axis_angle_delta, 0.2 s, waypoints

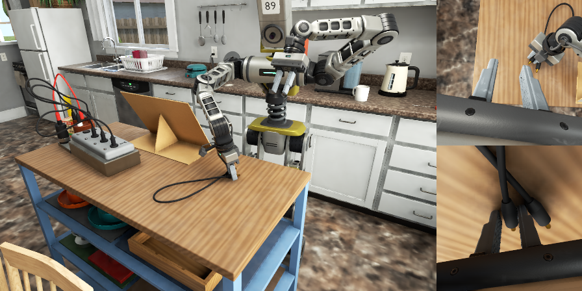R 524 -12 915, -16 16 -97, -69 -72 0, 22. L 460 137 1245, 54 -14 -83, -25 -97 0, 31. Base. Camera 1389 384 1471, -81 -42 -41, -45 89 -3

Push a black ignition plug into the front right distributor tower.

right position: -0.1 -0.3 0.0; rotation: -0.22 -0.84 0.50 0.5; gripper: 2.3
left position: 0.1 -0.1 0.0; rotation: -0.14 0.79 0.60 0.4
base: 0.0 0.0 0.0
